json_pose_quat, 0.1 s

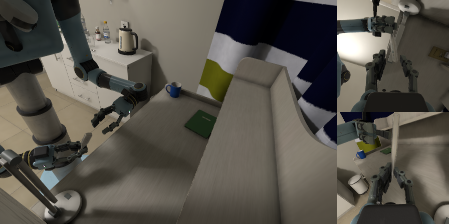R 332 -38 136, 63 77 -6, 75 -63 -19, 0. L 362 22 217, -10 -97 -20, 96 -4 -28, 38. Camera 719 -240 644, -28 72 -63, 89 45 12
{"right": {"position": [0.332, -0.038, 0.136], "rotation": [0.352, -0.685, -0.245, -0.589], "gripper": 0.000}, "left": {"position": [0.362, 0.022, 0.217], "rotation": [0.351, 0.494, 0.597, -0.526], "gripper": 0.038}}

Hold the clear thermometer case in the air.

{"right": {"position": [0.330, -0.041, 0.133], "rotation": [0.332, -0.690, -0.284, -0.577]}, "left": {"position": [0.358, 0.034, 0.218], "rotation": [0.366, 0.555, 0.538, -0.518]}}
